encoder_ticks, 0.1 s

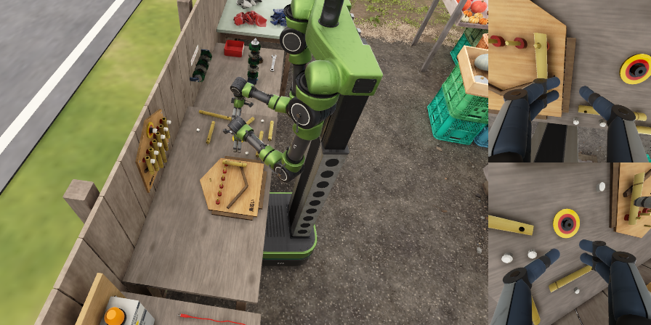R joints 28 -17 113 -15 -92 -104, 323 -321 909, 10 40 -91, 24 88 41, 29, tips 0 -24 145, 12 23 146, -12 23 146. L joints -49 -1 96 29 -72 127, 313 -119 903, 1 6 -100, -16 -98 -6, 29, tips 0 23 146, 12 -23 147, -12 -23 147. Torso joints 773. Base. Camera 346 1009 2225, -4 -61 -79, -100 1 4
2369,1850,3334,1874,999,863,29,0,-24,145,12,23,146,-12,23,146,1485,2033,3141,2373,1231,3490,29,0,23,146,12,-23,147,-12,-23,147,773,0,0,2048

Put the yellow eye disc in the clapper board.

2467,1873,3322,1790,1045,783,29,0,-24,145,12,22,146,-12,22,146,1401,2151,2992,2350,1303,3553,30,0,23,145,12,-23,147,-12,-24,147,773,0,0,2048
